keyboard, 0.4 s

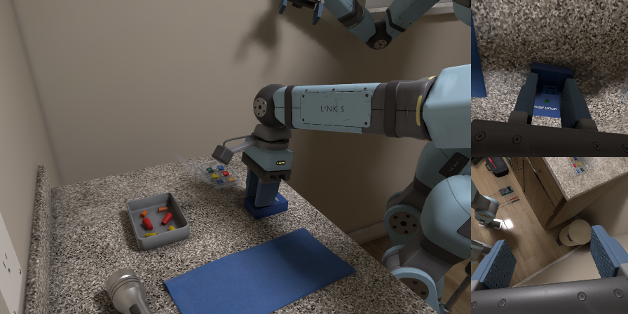R 183 91 1140, -20 68 -71, -95 -32 -4, 94. L 35 371 604, -16 98 -7, -40 0 91, 31. Camera 407, -1 43 90, 100 3 0

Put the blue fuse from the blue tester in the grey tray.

L> x31
